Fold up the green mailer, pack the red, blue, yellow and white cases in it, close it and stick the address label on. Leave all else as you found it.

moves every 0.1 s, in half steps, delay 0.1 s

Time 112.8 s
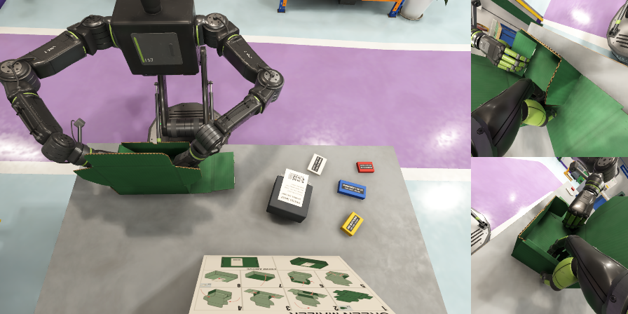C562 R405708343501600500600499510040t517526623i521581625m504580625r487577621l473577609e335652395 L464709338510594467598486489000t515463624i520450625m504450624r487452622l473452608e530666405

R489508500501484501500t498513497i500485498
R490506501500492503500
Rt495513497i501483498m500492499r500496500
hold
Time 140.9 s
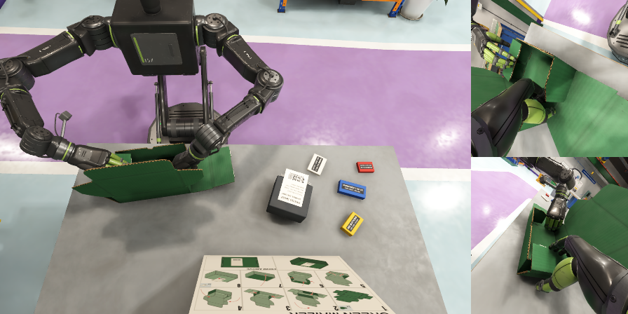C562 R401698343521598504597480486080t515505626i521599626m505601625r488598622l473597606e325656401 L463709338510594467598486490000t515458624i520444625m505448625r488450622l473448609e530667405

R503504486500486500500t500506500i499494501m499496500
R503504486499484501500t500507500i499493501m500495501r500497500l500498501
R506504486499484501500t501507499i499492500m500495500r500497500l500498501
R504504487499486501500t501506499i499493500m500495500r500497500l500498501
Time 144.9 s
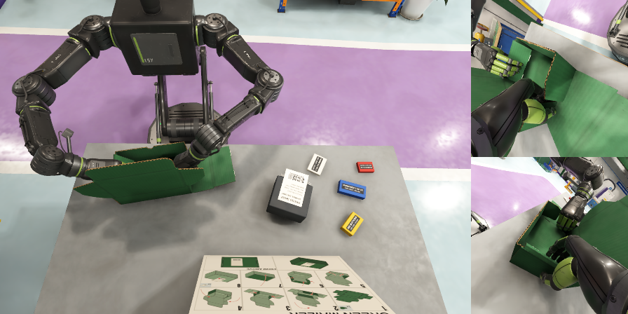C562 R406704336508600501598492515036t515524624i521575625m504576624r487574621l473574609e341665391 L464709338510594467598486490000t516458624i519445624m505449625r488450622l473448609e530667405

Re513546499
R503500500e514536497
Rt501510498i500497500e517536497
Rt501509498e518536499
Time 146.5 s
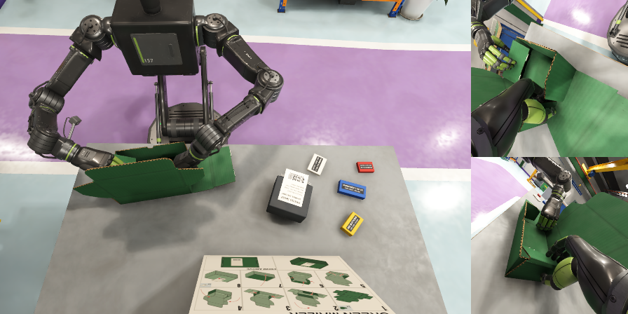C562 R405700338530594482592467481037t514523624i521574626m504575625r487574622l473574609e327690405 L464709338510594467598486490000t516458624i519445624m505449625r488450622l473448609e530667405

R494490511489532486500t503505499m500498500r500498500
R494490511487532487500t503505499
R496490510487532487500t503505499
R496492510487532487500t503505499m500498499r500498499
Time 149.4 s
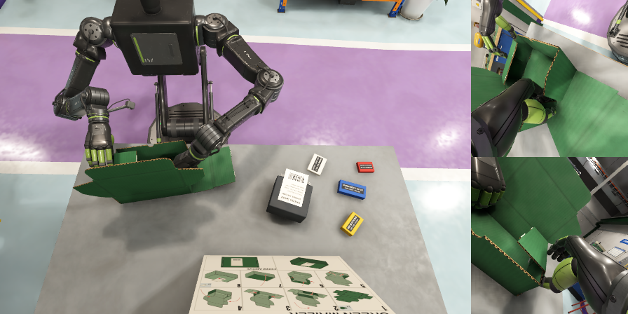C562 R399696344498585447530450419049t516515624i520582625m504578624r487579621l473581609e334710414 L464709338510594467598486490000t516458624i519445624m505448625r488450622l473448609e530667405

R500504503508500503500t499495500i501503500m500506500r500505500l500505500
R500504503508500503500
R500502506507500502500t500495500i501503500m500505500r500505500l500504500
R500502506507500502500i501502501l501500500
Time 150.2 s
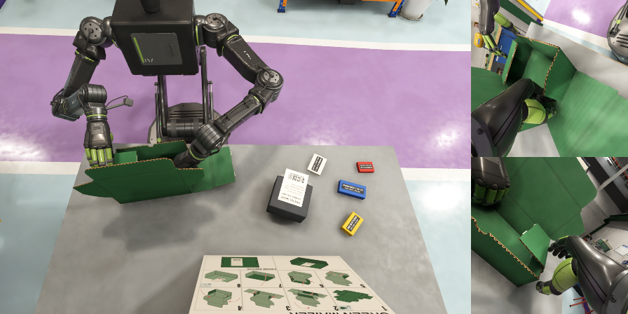C562 R398697347495590456531459414073t515503624i521593626m504590625r487591621l473592608e335708411 L464709338510594467598486490000t516458624i519445624m505448625r488450622l473448609e530667405

R500502503507500502500t500495500i501505500m500505500r500505500l500505498
R500502503507500502500l500502499
R499502504507500502500t500495500i502505500m500505500r500505500l500503499
R501502504506500503500
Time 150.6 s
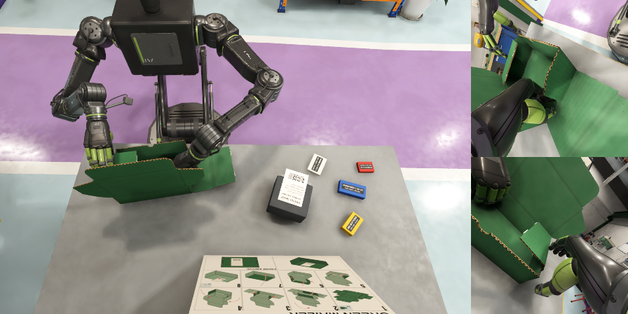C562 R398697348495591459530463412083t515498624i521598625m504595625r487596621l473597606e336707410 L464709338510594467598486490000t516458624i519445624m505448625r488450622l473448609e530667405

R501502504506500503500t500495500i502505499m500505500r500505500l500504498
R500502503508500503500t500497500
R501502504507502502500i501502500
R507502504504512501500
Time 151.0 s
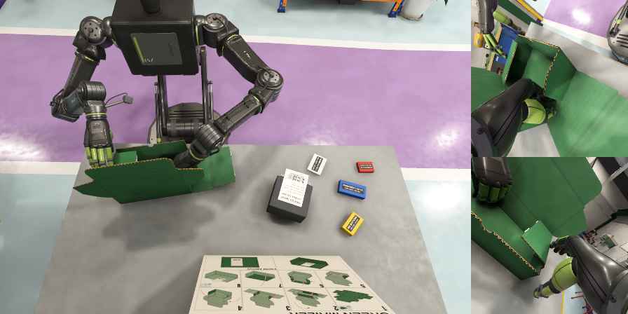C562 R397697350493593464530467410095t515493624i521604624m503601625r487602622l473600604e337706409 L464709338510594467598486490000t516458624i519445624m505448625r488450622l473448609e530667405

R513502502503522500500i501498501
R517502500503526500500
R516502502501528501500i501497501
R516504502501528501500i501497501
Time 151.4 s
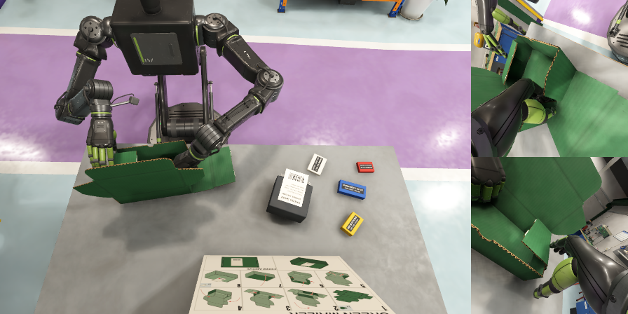C562 R399697351488593466515468407095t515493624i521604625m504601625r487602622l473601604e345706404 L464709338510594467598486490000t516458624i519445624m505448625r488450622l473448609e530667405

R514504500503526500500t500502500i501495501m500497500r500497500
R509504497501518501500t500503501i501497501m500499500l500498501e524490485
R506504494500508503500t500512502i500493502m501497500r500495500l500496502
R502502493499504501500t500521502i500488503m501495500
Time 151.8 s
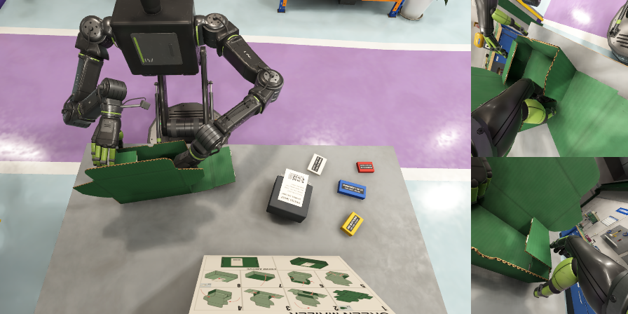C562 R402697351482593467500467406091t515495625i520603625m504600625r487599621l473600605e350705401 L464709338510594467598486490000t516458624i519445624m505448625r488450622l473448609e530667405

R502502493499502501500t500521501i500488503m500494500r500497500
R502504493499502501500t501522499i501486502m500494500l500499501
R502504493497502500500t501518498i501486502m500495500
R503504492t501517497i501485500m500494500r500496500l500496502
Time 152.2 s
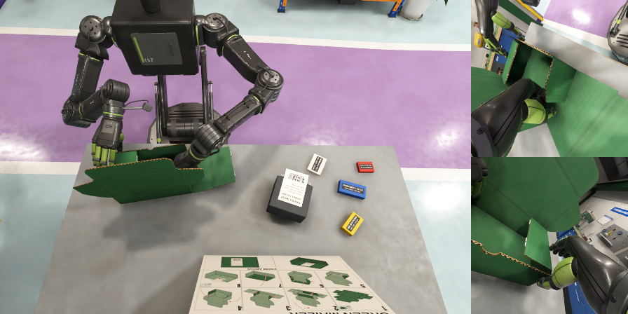C562 R402697349480592466498465407063t515515626i519595627m504592625r487596621l473597606e351705401 L464709338510594467598486490000t516458624i519445624m505448625r488450622l473448609e530667405

R503504492497500500500t501517496i502485500m500493500r500494500l500495502
R506502492497502500500t502522494i502479498m500487499r500488500l500490502
R507502493t502517495i502484499r500488500l499491501 L503518503
R509504494t501509498i502487499m500495500r500493500l499496500 L503512503
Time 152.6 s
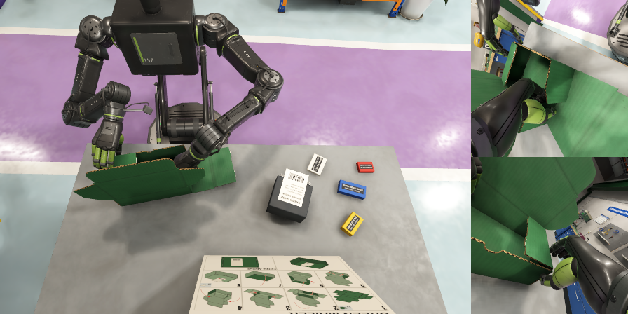C562 R401697348480591464495463407045t515524624i518587626m504581625r487586621l473587609e351705401 L464709338510594467598486490000t516458624i519445624m505449625r488450622l473448609e530667405

R509506497501496501500t501494500i502495499m500504500r500501500l500501500 L500506503
R508506500501494501500t501485501i502499500m500507501r500504500l501501501 L499500501
R508508500503494500500t501484501i502499500m500506501r500504500l501501500 L499496501
Ri504498500l500502500
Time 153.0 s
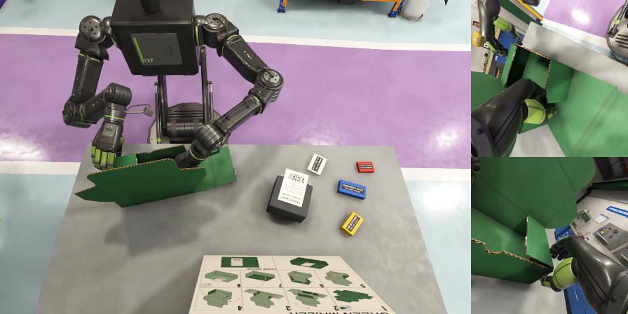C562 R402698347480591464496462407052t515518624i518587625m504582625r487584621l473586609e351705401 L464709338511594467598485490000t516458624i519444625m505449625r488450622l473448609e530666405

Rt500496500i503497500
L499498504t501474487i501516493
Ri503497501
hold
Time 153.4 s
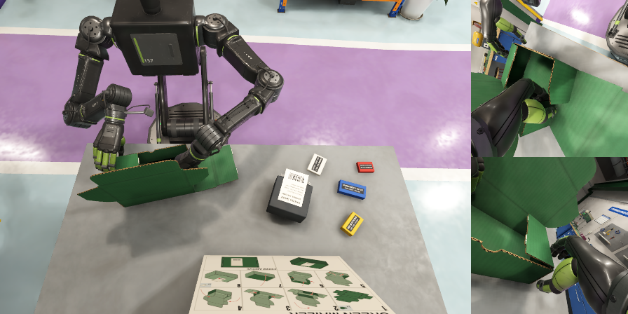C562 R402699347480591465497463407063t515508625i519587625m504585626r487586621l473588609e351706401 L464709338511594468598485490000t518458624i521443625m505450625r488450622l473448609e530666405

Ri503497501
R500502503501496501500i503497500
R496500501503482500500 L497502503m500503498
R492500500504468501500 L497506503
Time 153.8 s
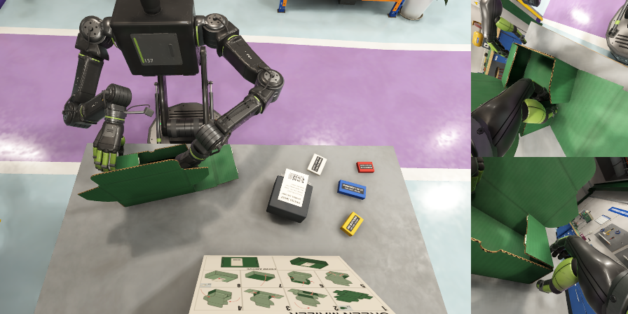C562 R402699347480591465498463407063t515508625i521586626m504585626r487586621l473588609e350706401 L464709338511594467598485490000t519458624i522443625m505450624r488450622l473448609e530666405

R489498500504462501500i503497500 L497508503
R490498498506462500500 L497510503
R490498498506460500500i502497500 L497514503
R490498498504462501500t500503500i501496500m500498500r500497500l500497500 L497516503
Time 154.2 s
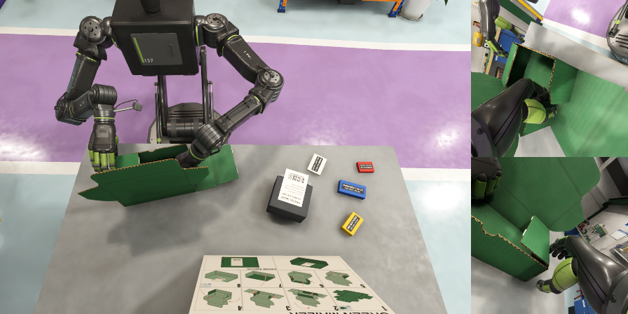C562 R400698346489593464520467408062t515508625i522585625m504585626r487586621l473588609e341706406 L464709338511594467598485490000t519458624i522443625m505451624r488450622l473448609e530667405

R496498499500476500500t500506500i500496500 Lt498472486i498514494m500502499
R503500497494490497500t501515499i499492500m500495499r500495500l500495500 L500516503
R504500496492496497500t501523497i499487499m500492499
R504500496493498498500t501522495i500486498m500491498r500495500l500495500
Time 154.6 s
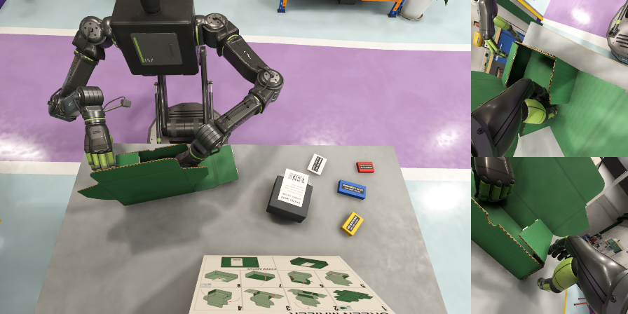C562 R399698345496592462536466413047t516518624i520579625m504581625r487582621l473583609e334706410 L464709338510594467598486490000t518458624i521444625m504450624r488450622l473448609e530667405

R503500494493498498500t501516496i501487498m500491499
R503498494492498497500t499489502i501502501m500498501r500495500l500497500
R501498496492498497500i501506502r500496500l500496500
R503500497492498497500t499490503i501505502r500495500l500496500
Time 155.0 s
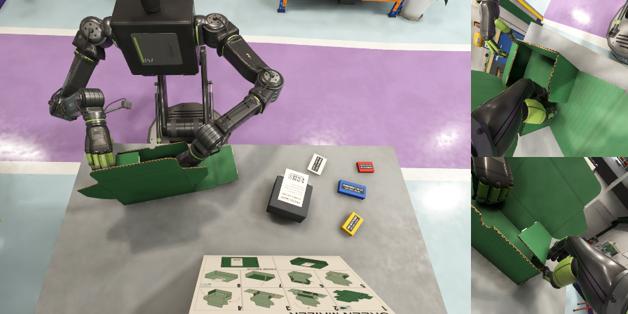C562 R399698344498590457536461415022t516533621i520568624m504573624r487577622l473579609e334707411 L464709338510594467598486490000t518458624i521444625m504450624r488450622l473448609e530667405

R503500494492500497500t500504500i501500500m500499500r500496500l500495500
R503498494493502498500t501514498i500495499m500497499
R507500499496514499500t500499500i500501500m500497500
R510500502499526499500i500504501
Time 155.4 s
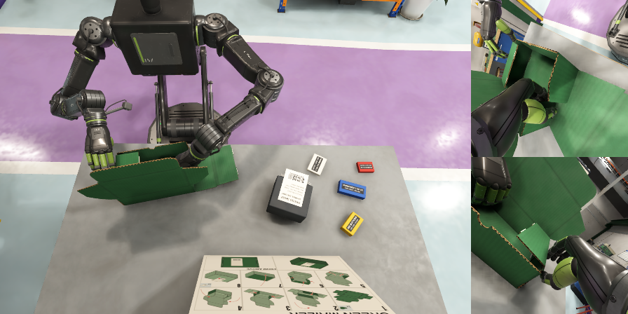C562 R400698343499588452535455418027t516528624i521568625m504573625r487572622l473574609e333708413 L464709338510594467598486490000t518458624i521444625m504450624r488450622l473448609e530667405

R510500502500532500500i501505501e547504471
R510500502501532501500i501505501e547500471
R507498502501520501500
R506498500500508500500 Lt498472486i499515494m500502499
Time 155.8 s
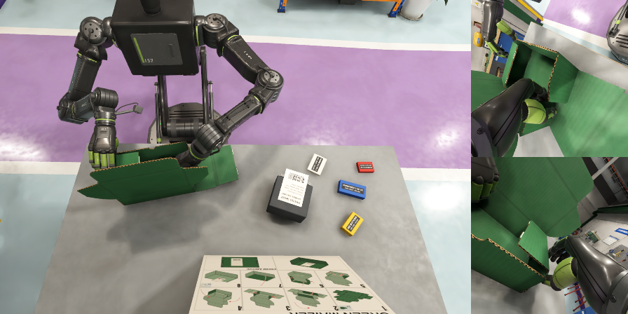C562 R401698343489588453517455412033t513523624i521571625m504571625r487572622l473573609e342710408 L464709338510594467598486490000t518458624i521444624m504450624r488450622l473448609e530667405

Ri501501500
Rt505501501
R504500501501500499500t506501501
R503500503504498493500i500499500
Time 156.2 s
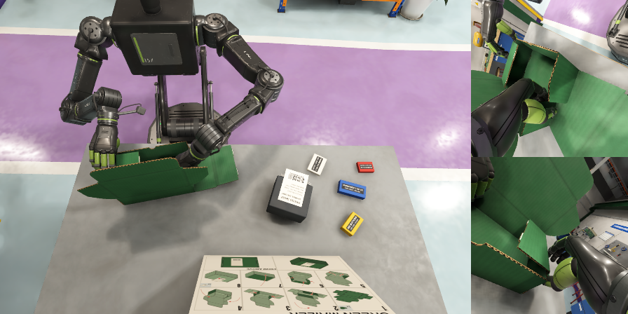C562 R401698344488588454514455412036t512521624i522573626m504571625r487572622l473573609e343710408 L464709338510594467598486490000t518458624i521444625m504450624r488450622l473448609e530667405

R501502501509498486500t507502500
R501504501509496483500t507502500i500498500
R500504503510494482500t507502500
R501504501510490482500i500498500
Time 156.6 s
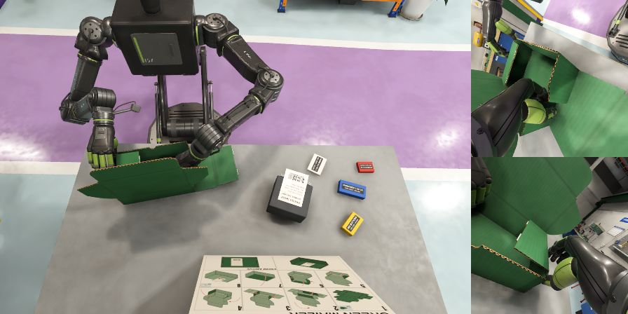C562 R401699344498591458512459410034t514523624i521572626m504571625r487572622l473573609e342711409 L464709338510594467598486490000t518458624i521444625m504450624r488450622l473448609e530667405

R503502497510482485500t506499500i500500499m500502500r500502500l499502500 Lt497472487m500501500
R500500497510474493500
R496500499508468500500t503496500i500504500m500504500r500504500l500504500
R494500500507464502500
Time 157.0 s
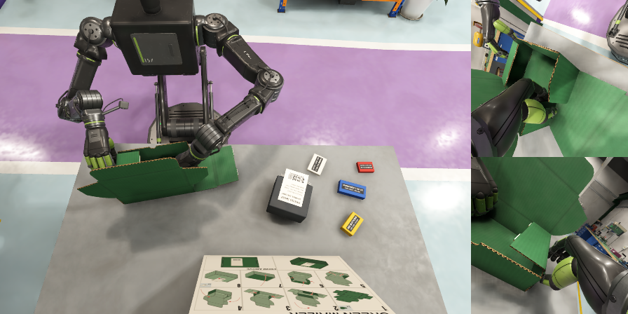C562 R400699344512594468526465410037t520521625i520573625m504573625r487574622l472576609e337710412 L464709338510594467598486490000t518459625i521444625m504450624r488450622l473448609e530667405

R494498500507466502500t496494500i501507500m500504500r500504500l500505500
R499498501507478502500t495496500m500503500
R501498504504494501500t496495500i502508500m500505500r500504500l500505500
R503498506504500501500i502507501
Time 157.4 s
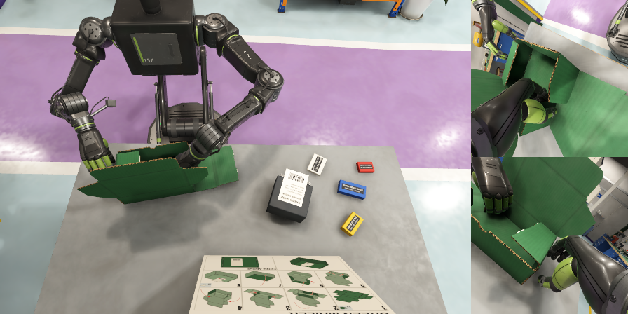C562 R399699345516595474539470413048t516515625i520578625m504578625r487578622l472581610e333708413 L464709338511594467598485490000t518459625i521444625m504450624r488450622l473448609e530667405

R504498507504500501500t499495500i502509501m500505500r500505500l500504500
R504498507504502501500i503508500
R504498507506502503500t500495500i503510500m500505500r500505500l500504500
R504498504506500503500m500503500
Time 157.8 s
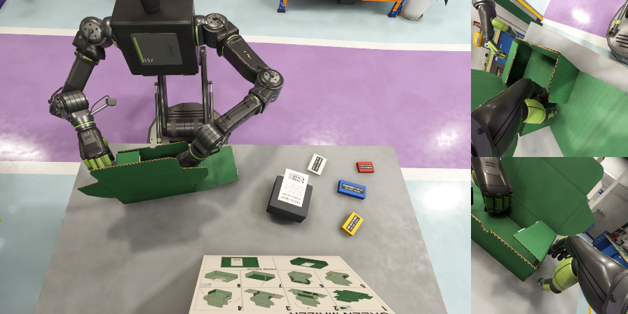C562 R399699346514596476538473411057t515511625i520584625m504583625r487583622l472585610e333707412 L464709338511594467598485490000t518459625i521444625m504450624r488450622l473448609e530667405

R504498504504500501500t500495500i503510499m500505500r500505500l500504499
R504500507504502501500i503509499m500503500 Lt496472486i499515493
R504500507506502503500t500495500i504511499m500505500r500505500l500504499
R506498506506500503500l500503499
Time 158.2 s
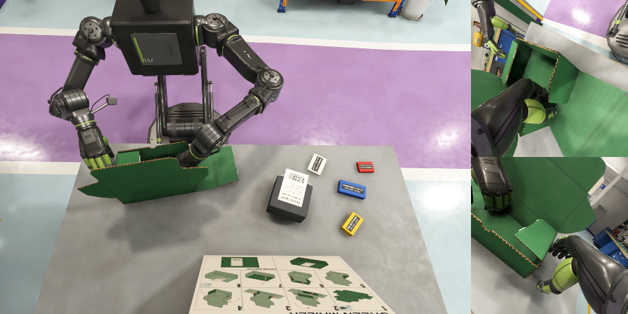C562 R398699347512597480536476410068t515506625i520590625m504588625r487588622l472590609e334706411 L464709338511594467598485490000t518459625i521444624m504450624r488450622l473448609e530667405

R506498506504502501500
R511500506503514503500
R515500504501526501500
R518498504500530500500i503503500
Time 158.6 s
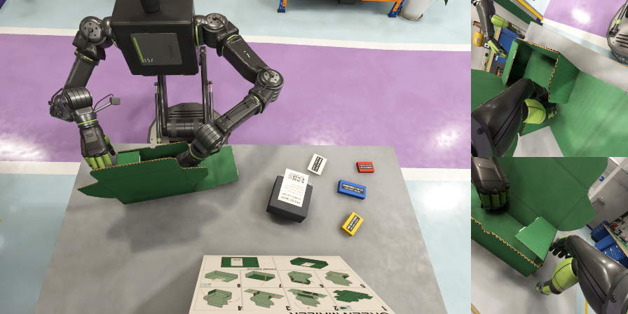C562 R399700348509598481525480405074t515503625i521594625m504591625r487591622l473590609e337706408 L464709338511594467598485490000t518459625i521444624m504450624r488450622l473448609e530667405

R518498504500530500500
R520498506500532500500i503502500
R518498504500530500500t500503500i502497500m500497500r500498500l499501500
R514498500500520500500i500496500
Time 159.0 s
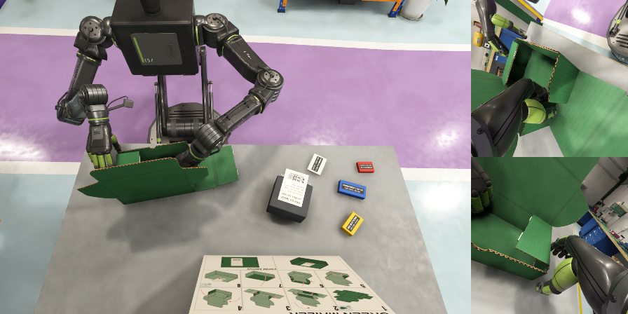C562 R401699349504598479504479402075t515503625i521594625m504591625r487591622l473590609e343706405 L464709338511594467598485490000t518459625i521444624m504450624r488450622l473448609e530667405

R510498496497508500500t500503500i500495500m500495500r500495500l499498500
R506498494496502501500t500503500i501494500m500497500
R504500496496502501500t500503500i502495500m500495500r500495500l500496500
R504498496496504501500t500499500i502494500m500497500
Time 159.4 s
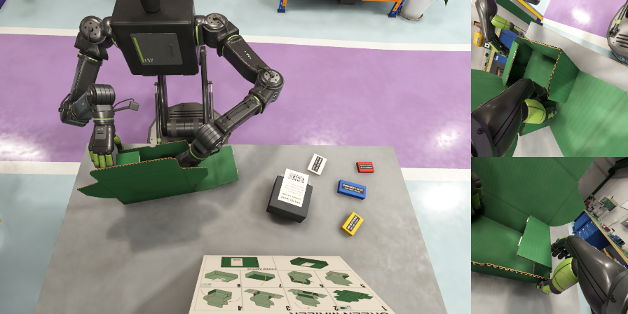C562 R402699348502597477496477403067t515505625i520589625m504586625r487586622l472588609e346706403 L464709338510594467598486490000t518458624i522444624m504450624r488450622l473448609e530667405

R504498496496504501500i501494500m500495500r500495500l500496500
R504498493496502499500i501494500
R506500494496502499500i501499500m500500499r500496500l500496500
Rt501513500i501495500m500499499
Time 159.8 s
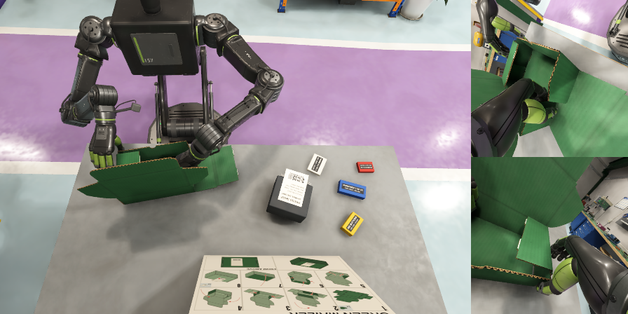C562 R403699347502596474492474404064t514503624i519583625m504581625r487580622l473582609e347707403 L464709338510594467598486490000t518458625i521444624m504450624r488450622l473448609e530667405

R504498499t502524499i501490500m500496499
Rt503531496i501486499m500493499
Ri501486499
R503498500t502524495i502482498m500491499r500492500l500492500
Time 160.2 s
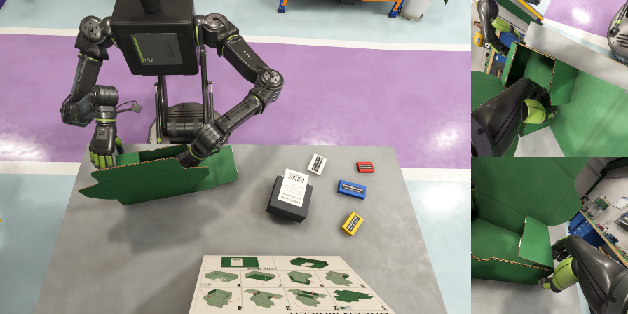C562 R403699347502596473492474404045t515518624i519581625m504576624r487579622l473581609e347707403 L464709338510594467598486490000t518459625i521444624m504450624r488450622l473448609e530667405

Rt501517497i501484498m500493500r500491500l500491500
R508498500499496501500t500510498i501489499m500498500r500495500l500495500
R511498503496494501500t499497500i501500500m500507501r500505500l500505500
R511498506499492501500t499490501i503505501m500512502r500510500l500510500
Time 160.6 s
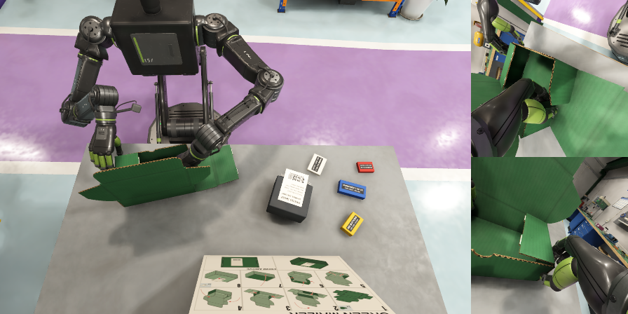C562 R403699347501596473492473404035t515523623i518576625m504570624r487572622l473573609e347707403 L464709338511594467599486491000t518459625i521444624m504451624r488450622l473448609e530667405

R508500506503490500500t500490501m500509501
R508498506504490499500t500489501i504508501m500508501r500507500l500505500
R508498506506490500500t500495500i504506500m500504500l500504500
R507498504504490501500t500495500i504509499m500505500r500505500l500504500 Lt495471485i498516493
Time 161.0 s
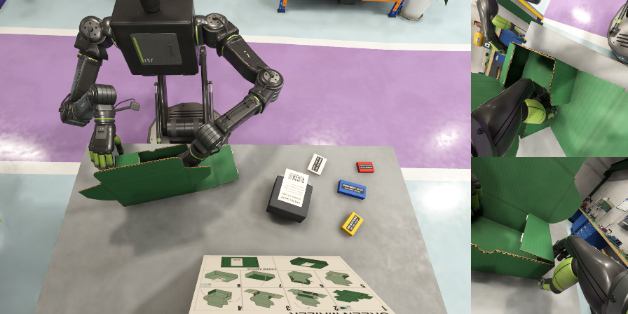C562 R403699348503597475496475403058t515510625i518584626m504583625r487583622l473585609e346707404 L464709338511594467598485491000t518459625i521444624m504451624r488450622l473448609e530667405

R507500504504488501500
R501500501503476500500i505506500e474494508
R494498497501464501500l500501500 Li502513495m500502499
R493498496500458500500t500499500i506501501
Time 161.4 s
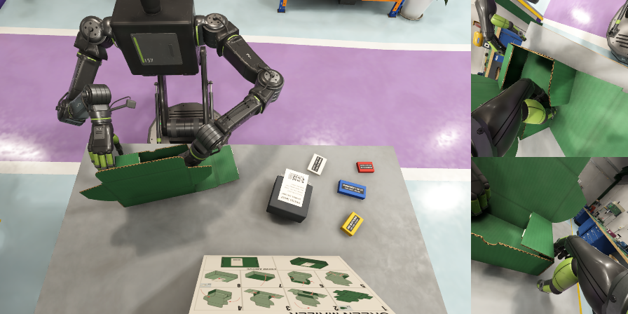C562 R401699349506597478511477403065t515508625i519590625m504586625r487587622l473588609e341706406 L464709338511594467598485490000t516458624i517444624m504450624r488450622l473448609e530667405

R493500496500458500500i506500501l500502500
R494500497499458501500i506499500l500501500
R496498496499458501500t500503500i504497500m500498500r500498500l500497500
R501500496497470500500t500500499i501501500m500499500
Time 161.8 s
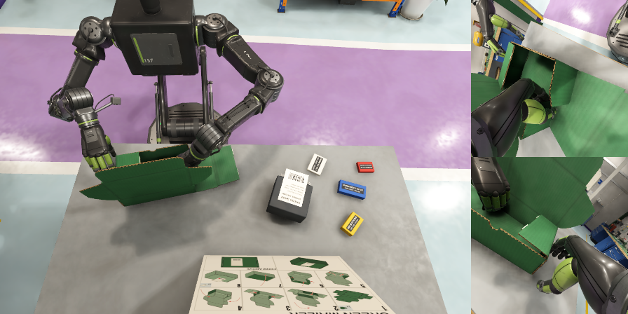C562 R399699348511597480535477409064t515507625i520586625m504586625r487587622l473589609e335705409 L464709338511594467598485490000t516458624i519444624m504450624r488450622l473448609e530667405

R506500494494482497500t500507500i501499500m500497500r500495500l500495500
R507500496494488497500t501516499i501494500m500495500
R507500496494490497500t501519498i502493499m500494499r500495500l500496500
R507500496494490497500t501524496i501488499m500490499r500496500l500497500
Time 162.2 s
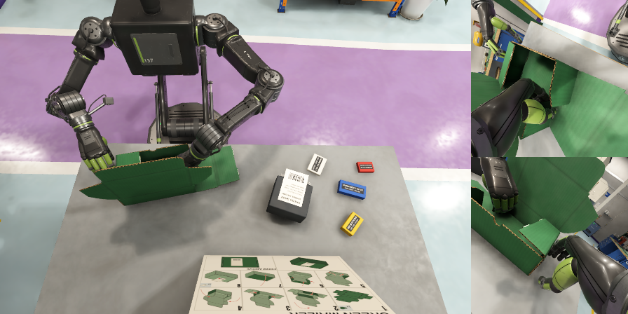C562 R399699346516596478544473414046t516519624i519579625m504582625r487582622l473583609e331705412 L465709338511594467598485490000t516458624i519444624m504450624r488450622l473448609e530667405

R506500494494490497500t501519496i501489499m500490499r500494500l500495500
R504500493493490498500t501512497i501492499m500491499r500496500 Lt496472486i501514495
R503498494492490497500t499486503i502504501m500498501r500495500l500496500
R504498496493490496500i501508502l500496500
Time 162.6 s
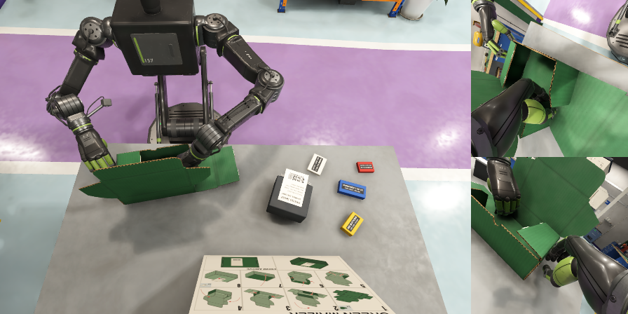C562 R400700344520595475549468419013t517539620i519565623m504570624r487576622l473578609e330707414 L465709338511594467598485490000t516458624i519444624m504450624r488450622l473448609e530667405

R504498496494494497500i502510502
R507500499497510500500i502509502
R511500503500526500500i503509502
R514500506500534500500i502509501
